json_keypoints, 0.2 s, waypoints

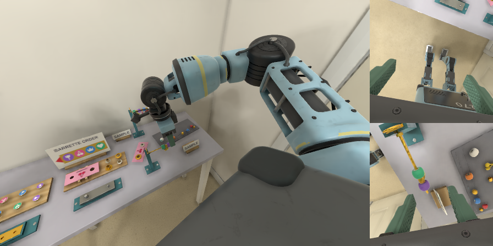R 477 -204 981, -3 -14 -99, 97 -23 0, 53. L 331 155 1241, 0 0 -100, 0 -100 0, 110. Base. Head -37 40. Camera 169 -50 1349, 61 -45 -65, -60 -80 0
{"right": {"points": [480.5, -186.3, 1099.5, 441.3, -195.1, 980.7, 512.4, -212.0, 980.9]}, "left": {"points": [331.3, 155.2, 1360.6, 331.4, 90.0, 1240.7, 331.3, 220.0, 1240.5]}, "base": [0.0, 0.0, 0.000], "head": [-0.640, 0.707]}

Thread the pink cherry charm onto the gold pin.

{"right": {"points": [505.3, -205.6, 1109.9, 466.2, -197.9, 990.9, 527.0, -238.7, 990.8]}, "left": {"points": [331.6, 155.0, 1360.5, 331.6, 89.9, 1240.6, 331.5, 219.9, 1240.4]}, "head": [-0.637, 0.705]}
